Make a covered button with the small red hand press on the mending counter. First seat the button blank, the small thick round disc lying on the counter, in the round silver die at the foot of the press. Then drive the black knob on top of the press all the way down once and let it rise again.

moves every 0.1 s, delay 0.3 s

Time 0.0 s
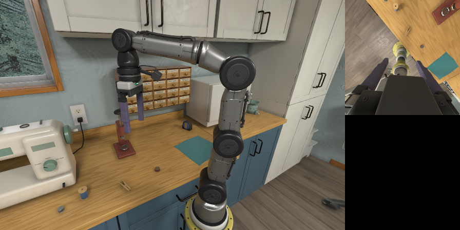C523 R471556363500600500527500596080e539511346

hold
R501506503500501502500
R503516508501504504500
R505529515503507507500
R507539521504509510500
R508545524505510512500
R509547525506511513485
R509547525506511512500
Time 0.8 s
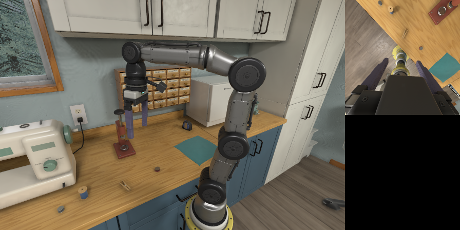C523 R472565368492600503535500594080e544512344

R509547525507511512475
R509547525508511512500
R509546525508510511500
R509546525508510511500
R509547525508510511500
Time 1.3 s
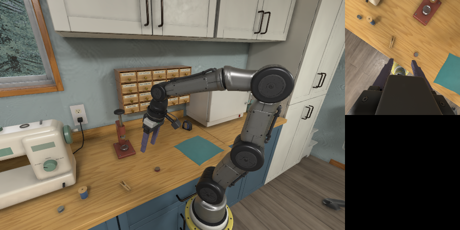C523 R477591382472594518553500585050e556515335

R509547524509509510500e484508503
R509546524509509509500e481515508
R508538520508508508500e484518507
R506527515506505506500e494523501
R504515510504503503500e501522496
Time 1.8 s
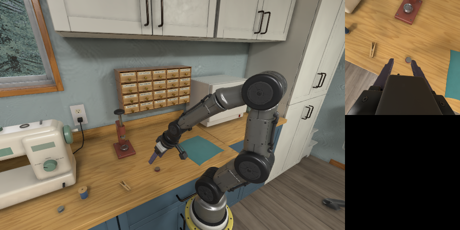C523 R482617395459583537567500574050e551519333

R502507505e502513496
R501502502
hold
hold
hold
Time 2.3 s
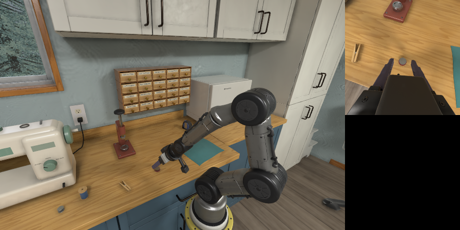C523 R484628401456577546572500569050e548528334

hold
R498506503e489496511
R495513506e482495519
R495515507500501500500e482500519
R496514506
R497512504
R498509502
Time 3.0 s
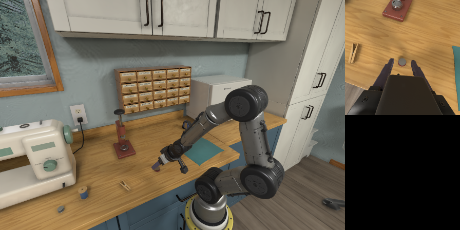C523 R483630402456577546572500569050e544527338

R499505501
hold
hold
R500500500500500500470
hold
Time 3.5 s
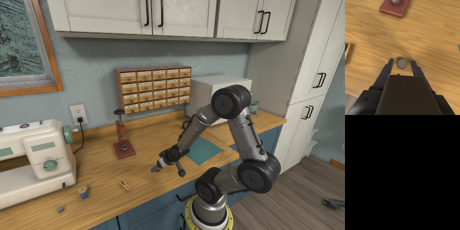C523 R482636404456577547573500568050e538529344

hold
hold
hold
hold
R495491503500499500494
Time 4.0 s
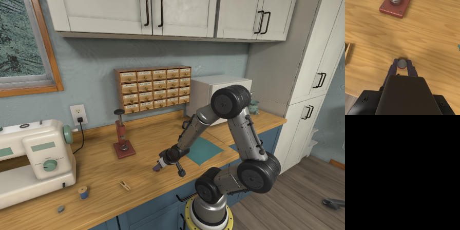C523 R481636404456577547573500568025e538529344

R490482507
R484475512500499500500e504496496
R478472515500499501500
R473476519500498500500
R470484522500498500500e484500516
R467492523501498500500e479504521
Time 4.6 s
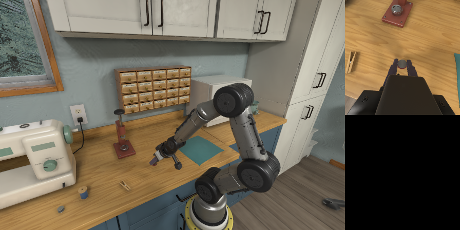C523 R476628408456577546572500570024e539527343

R466497524501498501500
R466499525
R466500525500499500500
R465500524500498500500
R465500524
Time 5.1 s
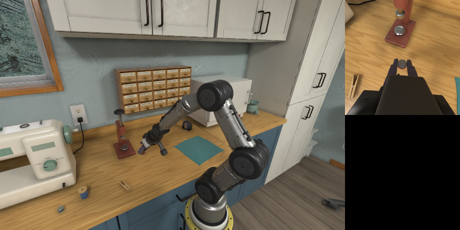C523 R459622421454577545569500572024e530527352

R466500524
R468499524501499501500
R475500519
R482500513500499500500
R490499507
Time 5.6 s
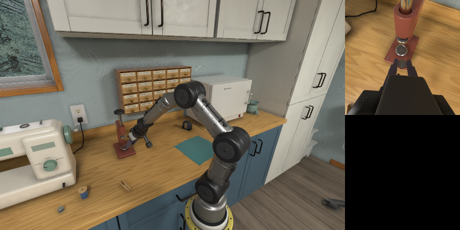C523 R440622434453577544568500573024e515530366

R496499503
hold
hold
hold
hold
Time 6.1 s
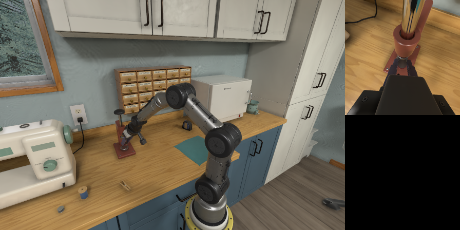C523 R433621439453577543567500574024e508533371

hold
R497504503
R493507506
R492509507
R493509505
R496508503
R499508501
R500507501
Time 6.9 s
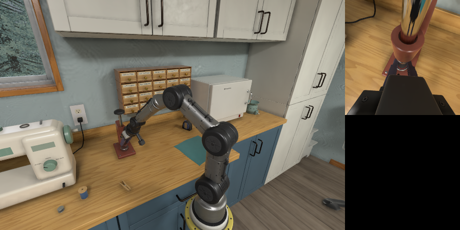C523 R431625442453577543567500574024e505535374

R500506500
R500504500
hold
hold
hold
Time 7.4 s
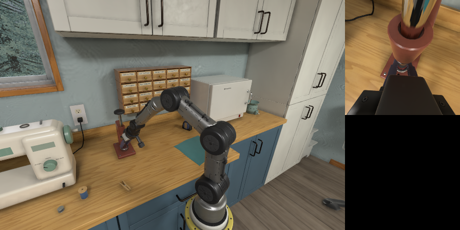C523 R430628442452577543567500574024e503537376

R500500500500500500516
hold
hold
hold
hold
hold
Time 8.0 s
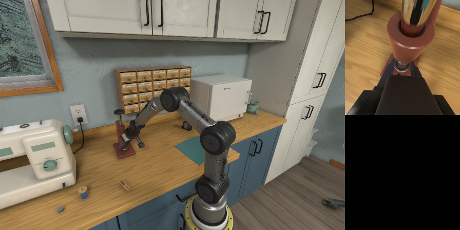C523 R430628442452577543567500574040e503537376

R506491495
R513481489
R519469483
R522461480
R519454483
R514450487500500500486
R508447493
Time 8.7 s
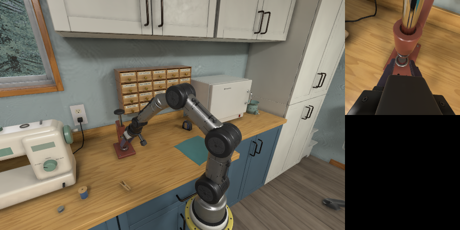C523 R435621438452577543567500574040e510532370

R503446497499500499480
R500445499
R499445500500500500487
R498446502
R495450505
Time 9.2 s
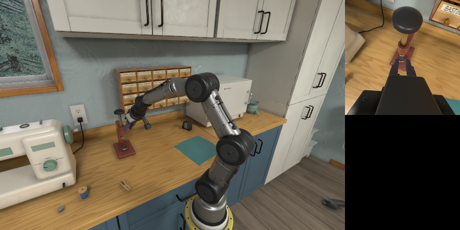C523 R442593432452577543567500574013e523522358

R484466515
R474485523
R474499523
R480503518
R489504510
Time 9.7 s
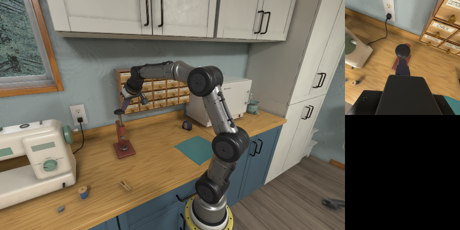C523 R438567435452577543567500574000e522518359

hold
hold
hold
R500505500
R500511500
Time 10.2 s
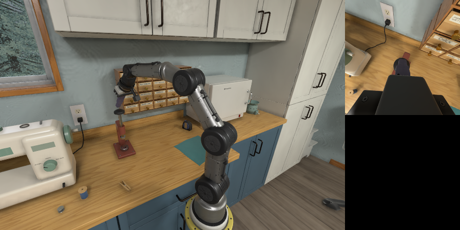C523 R430567442453577543567500574000e514521366

R500516500
R500519500
R500523500
R500526500
R500528500
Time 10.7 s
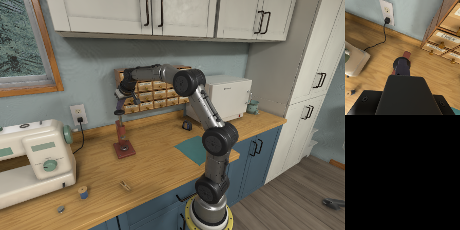C523 R430572442452576544567500574000e514521366

R501528499
R501525499
R501523499
R501522499
R501521499
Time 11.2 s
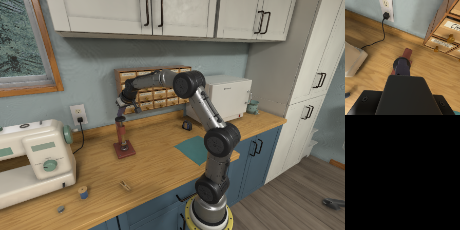C523 R430581442451575545567500574000e514523366

R501519499
hold
hold
R501507499
R501495499
R501483499
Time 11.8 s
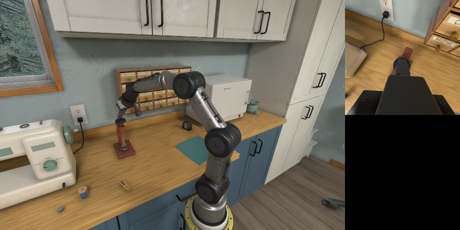C523 R430583442450574545567500574000e514523366

R500476499
R500469500
R502465498499500499528
R514468487
R527474475500500500540
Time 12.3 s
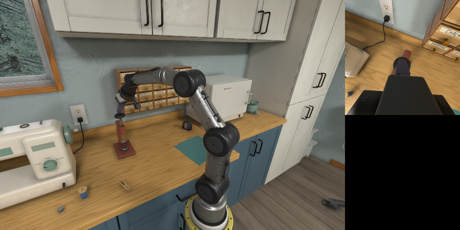C523 R430574442452576544567500574000e514521366

R536484468500500500540
R538493466500500500540
R532498472500500500536
R522499480
R511500490
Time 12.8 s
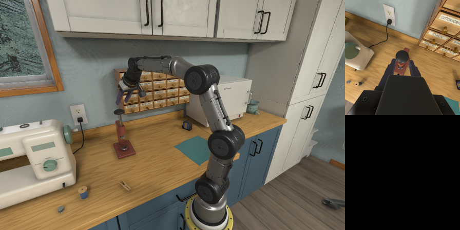C523 R440559433452576543567500574044e524517357

hold
hold
hold
hold
hold
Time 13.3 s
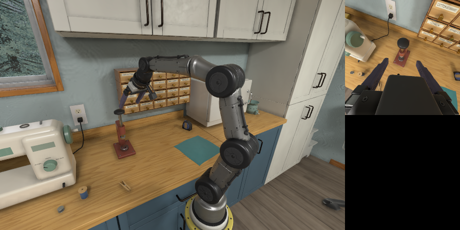C523 R450559424452576544567500574080e534516348

hold
hold
hold
hold
hold
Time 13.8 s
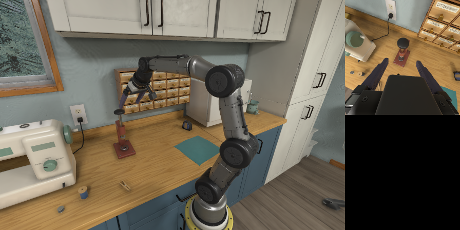C523 R450559424452576543567500574080e534516348

hold
hold
hold
hold
hold
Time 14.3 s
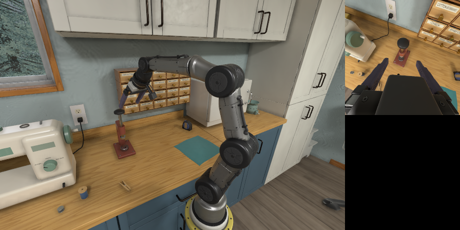C523 R450559424452576543567500574080e534516348

done
